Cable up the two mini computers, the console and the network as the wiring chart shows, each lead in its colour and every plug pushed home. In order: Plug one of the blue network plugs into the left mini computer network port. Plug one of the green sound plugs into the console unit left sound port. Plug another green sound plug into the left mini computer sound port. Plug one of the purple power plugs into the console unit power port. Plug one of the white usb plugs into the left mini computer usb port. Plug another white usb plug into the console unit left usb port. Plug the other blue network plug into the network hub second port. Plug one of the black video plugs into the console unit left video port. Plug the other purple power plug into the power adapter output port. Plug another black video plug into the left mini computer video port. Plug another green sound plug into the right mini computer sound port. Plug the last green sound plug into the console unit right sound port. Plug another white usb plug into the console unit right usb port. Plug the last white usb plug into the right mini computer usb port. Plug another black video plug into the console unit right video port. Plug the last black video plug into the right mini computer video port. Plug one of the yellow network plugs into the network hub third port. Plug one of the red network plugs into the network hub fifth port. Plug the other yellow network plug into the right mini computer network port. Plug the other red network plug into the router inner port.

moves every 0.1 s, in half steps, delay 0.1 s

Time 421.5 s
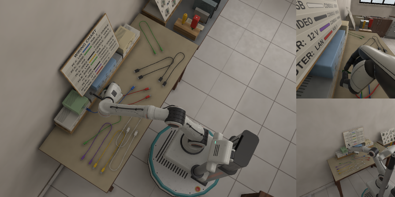C571 R457979427461586532564500577000t525552655i526578657m509564589r486561579l468560572e560892359

hold
R501496499t501507497
R499496499
R497496500
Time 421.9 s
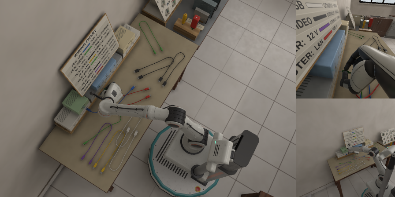C571 R457979427461586532564501577000t525552655i526578657m509564589r486561579l468560572e560892359

R497498503
R496500504
R496498504
Ri502492495
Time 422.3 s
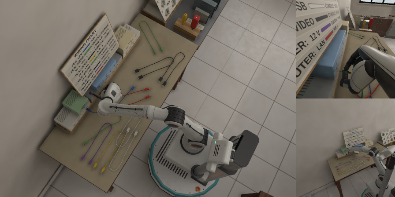C571 R456979427461586532564501577000t525552655i526578657m509564589r486561579l468560572e559893359

Rt502509496i502491495
Rt502510495i502489494
Rt503512494i502488493
R500498503t503513493i503487492
